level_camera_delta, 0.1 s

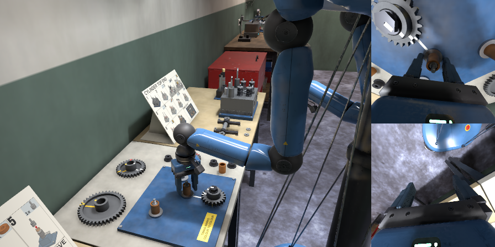R 461 589 1124, 0 100 0, -76 0 -65, 94. L -20 654 819, 0 100 0, -94 0 -35, 49. Base. Camera 697, -2 43 90, 100 4 0

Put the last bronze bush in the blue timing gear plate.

R500500500 L500481501500500500509 B500500500
